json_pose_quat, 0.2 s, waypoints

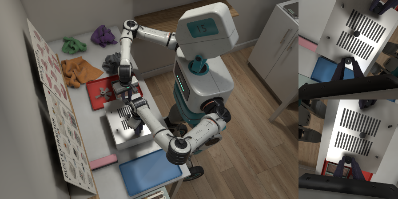R 415 -103 138, 0 0 -100, 97 24 0, 25. L 396 105 139, 0 0 -100, -75 -66 0, 26. Base. Camera 541 709 1386, -17 -52 -84, -96 26 3
{"right": {"position": [0.415, -0.103, 0.138], "rotation": [0.001, 0.617, 0.787, 0.000], "gripper": 0.025}, "left": {"position": [0.396, 0.105, 0.139], "rotation": [0.000, -0.912, 0.411, 0.000], "gripper": 0.026}, "base": [0.000, 0.000, 0.000]}

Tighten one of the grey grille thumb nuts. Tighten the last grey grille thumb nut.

{"right": {"position": [0.415, -0.102, 0.138], "rotation": [0.001, 0.795, 0.607, 0.000], "gripper": 0.000}, "left": {"rotation": [0.000, -0.783, 0.623, 0.000], "gripper": 0.000}}
